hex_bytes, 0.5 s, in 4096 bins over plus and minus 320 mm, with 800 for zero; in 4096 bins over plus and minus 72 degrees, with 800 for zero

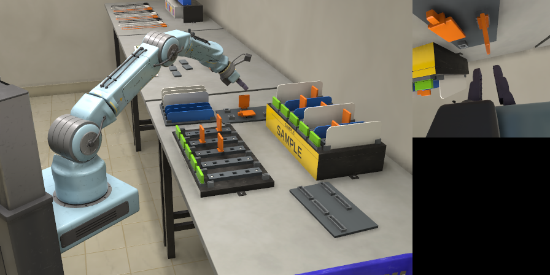R 143 651 1846, 69 72 13, -18 0 98, 20. Base. Camera 765, 0 42 91, 100 1 0

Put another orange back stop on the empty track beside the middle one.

7FD80B8057F97FA7F2B8E800800800
